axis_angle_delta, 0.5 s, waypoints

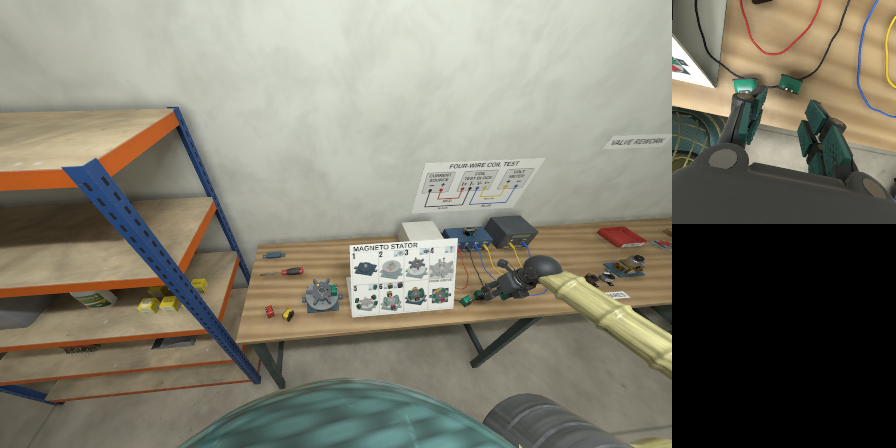R 467 -714 107, 25 -3 -97, -16 -99 -1, 52. Base. Camera 132 -20 879, 73 -15 -66, -21 -98 0

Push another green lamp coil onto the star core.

position: 1.7 -1.0 -2.8; rotation: -0.27 -0.76 -0.59 3.2
base: 0.0 0.0 0.0
